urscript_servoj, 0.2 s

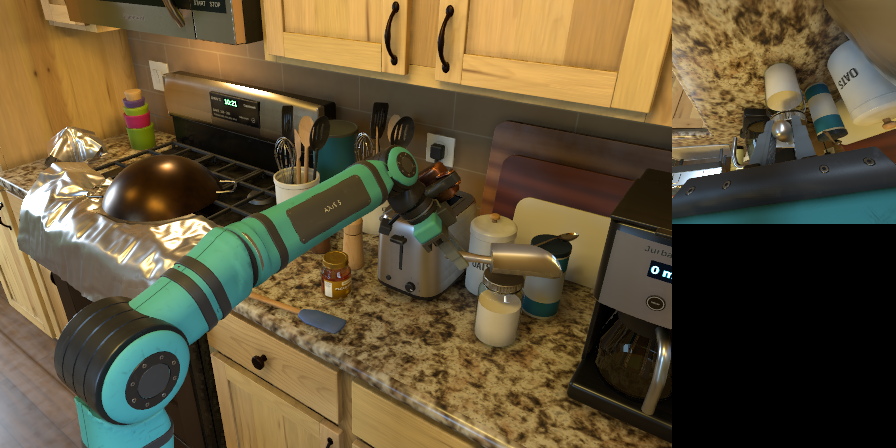R joints 1 3 88 -35 71 66, 758 -130 182, 31 -55 -77, 87 49 0, 22. Camera -76 -499 752, 68 55 -48, 62 -79 -2
servoj([0.0115, 0.0513, 1.5281, -0.6180, 1.2357, 1.1569])
rq_move(204)

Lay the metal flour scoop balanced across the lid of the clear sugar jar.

servoj([0.0099, 0.0503, 1.5470, -0.6251, 1.2209, 1.1703])
rq_move(255)
